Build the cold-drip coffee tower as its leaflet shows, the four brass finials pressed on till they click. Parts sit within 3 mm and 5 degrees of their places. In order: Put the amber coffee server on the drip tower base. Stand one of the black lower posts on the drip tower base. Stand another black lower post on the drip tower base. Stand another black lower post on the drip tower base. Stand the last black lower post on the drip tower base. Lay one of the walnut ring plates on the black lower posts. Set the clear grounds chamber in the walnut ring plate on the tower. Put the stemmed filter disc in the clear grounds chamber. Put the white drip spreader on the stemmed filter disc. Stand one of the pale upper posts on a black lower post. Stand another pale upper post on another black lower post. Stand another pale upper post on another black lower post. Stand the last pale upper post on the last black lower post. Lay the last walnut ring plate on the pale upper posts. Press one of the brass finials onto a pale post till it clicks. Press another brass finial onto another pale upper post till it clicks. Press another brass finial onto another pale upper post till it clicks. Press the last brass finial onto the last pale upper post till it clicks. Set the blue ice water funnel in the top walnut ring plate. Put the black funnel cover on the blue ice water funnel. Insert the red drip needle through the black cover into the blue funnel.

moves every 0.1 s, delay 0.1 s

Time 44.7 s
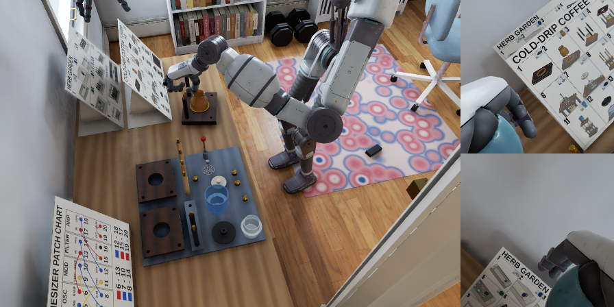C553 R392677541500600501409500460119t521486652i530630654m506630655e461648654 L455739498495600500600505499014t524466633i526417635m509446593e581723445

L508495441500496500500
L508497442500496500500
L508498442500496499500
L508500441500496499500
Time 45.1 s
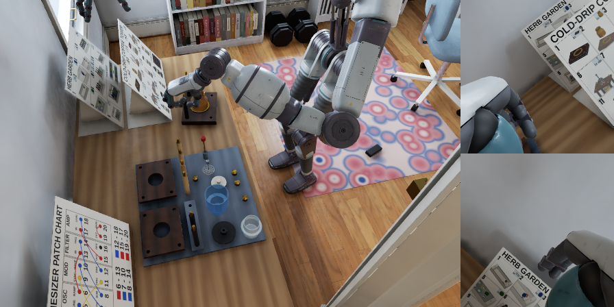C553 R392677541500600501409500460119t521486652i530630654m506630655e461648654 L458737474495600500600505505014t524466633i526417635m509446593e591717436

L507501441500496500500e522484481
L508502442500496500500
L508503442500496500500
L508504442500496500500
